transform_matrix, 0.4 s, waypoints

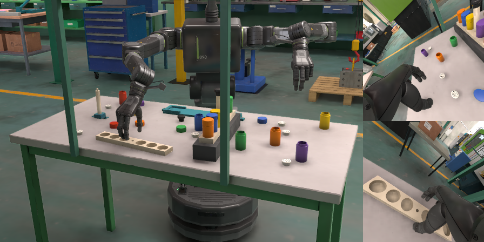R 737 -274 52, 0 0 -100, 89 -45 0, 69, tips 15 5 124, 24 89 125, 6 89 125, -10 40 66, -21 39 60. L 530 353 178, 0 -1 -100, -100 -2 0, 54, tips 15 -12 124, 24 -81 126, 6 -82 125, -10 -40 66, -21 -39 59. Base. Camera 2219 76 632, -94 -10 -34, -10 99 -3
right matrix: 0.449 0.894 -0.004 0.737 0.894 -0.449 -0.005 -0.274 -0.006 -0.001 -1.000 0.052; gripper: 0.069; thumb: 0.015 0.005 0.124; index: 0.024 0.089 0.125; middle: 0.006 0.089 0.125; ring: -0.010 0.040 0.066; little: -0.021 0.039 0.060
left matrix: 0.023 -1.000 -0.005 0.530 -1.000 -0.023 -0.006 0.353 0.006 0.005 -1.000 0.178; gripper: 0.054; thumb: 0.015 -0.012 0.124; index: 0.024 -0.081 0.126; middle: 0.006 -0.082 0.125; ring: -0.010 -0.040 0.066; little: -0.021 -0.039 0.059
base: 0.000 0.000 0.000

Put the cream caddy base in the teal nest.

right matrix: 0.448 0.894 -0.003 0.737 0.894 -0.448 -0.003 -0.275 -0.004 -0.001 -1.000 0.048; gripper: 0.070; thumb: 0.015 0.004 0.124; index: 0.024 0.090 0.126; middle: 0.006 0.088 0.125; ring: -0.010 0.040 0.067
left matrix: 0.032 -0.999 -0.004 0.537 -0.999 -0.032 0.002 0.471 -0.002 0.004 -1.000 0.093; ring: -0.010 -0.040 0.067; little: -0.021 -0.039 0.060
